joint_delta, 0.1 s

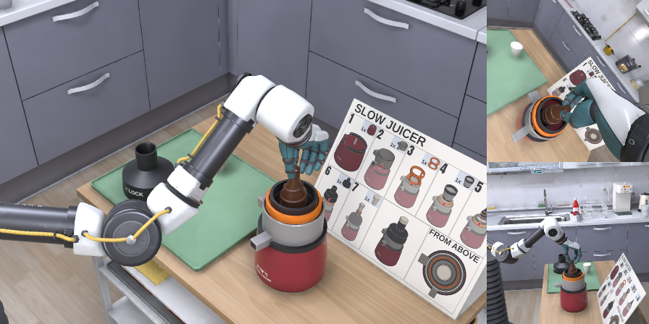R joints 58 62 67 58 -95 -21, 473 -649 274, 0 0 -100, 100 2 0, 9, tips 15 35 125, 21 59 125, 3 59 126, -12 54 122, -27 56 109. Torso joints 309. Base. Camera -437 -956 1049, 71 32 -62, 41 -91 0

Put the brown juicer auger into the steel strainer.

R438520522536543521491t500516495i499492497m501492496r500500500l500500500 B500500500
